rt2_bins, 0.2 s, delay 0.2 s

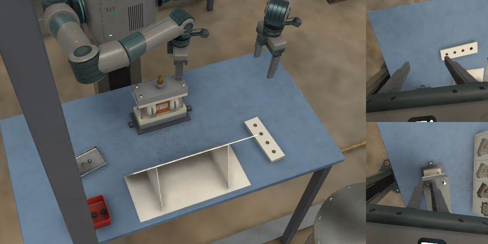R 436 103 1079, 0 0 -100, 94 -35 0, 22. L 538 399 1119, 0 0 -100, 100 -3 0, 98. Base. Camera 1532 -394 2420, -53 26 -81, 39 92 3

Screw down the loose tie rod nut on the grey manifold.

0 128 128 128 128 128 128 243 128 128 128 128 128 128 60 128 128 128
